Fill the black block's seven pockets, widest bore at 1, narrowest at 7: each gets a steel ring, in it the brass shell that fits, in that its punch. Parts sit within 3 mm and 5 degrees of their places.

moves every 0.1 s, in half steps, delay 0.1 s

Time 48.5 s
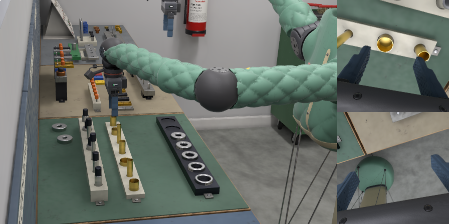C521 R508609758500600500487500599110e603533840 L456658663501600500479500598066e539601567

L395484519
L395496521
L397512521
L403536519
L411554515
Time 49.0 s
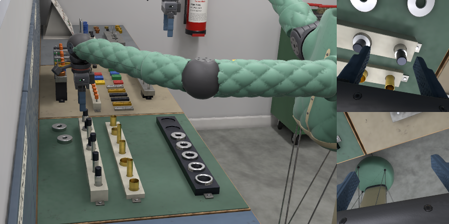C521 R508609758500600500487500599110e603533840 L429660668501600500479500598066e532602593

L424560514
L436560512
L456552507
L476542503
L492526498
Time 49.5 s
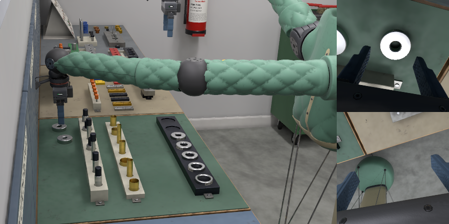C521 R508609758500600500487500599110e603532840 L413675671501600501479500598066e530611620

hold
hold
hold
L508498498
L508506498
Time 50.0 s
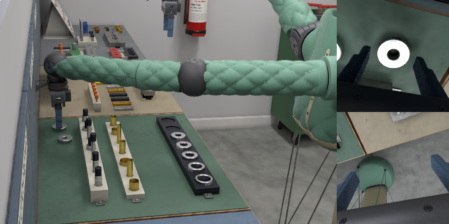C521 R508609757500600500487500599110e603532840 L412676672500600500479500598066e530611622

L510514498
L510516498
L508512498
hold
L510498498
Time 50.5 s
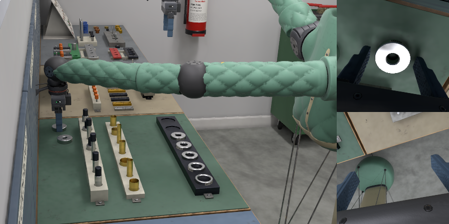C521 R508609758500600500487500599110e603532840 L412680672500600500479500598066e531614623

hold
hold
L508496496500500500477
hold
hold
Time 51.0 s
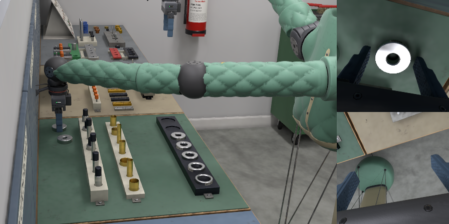C521 R508609758500600500487500599110e603532840 L413680672500600500479500598059e531613623

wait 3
L510496496500500500490
L510494496
L510490496
L512478496
L516460499
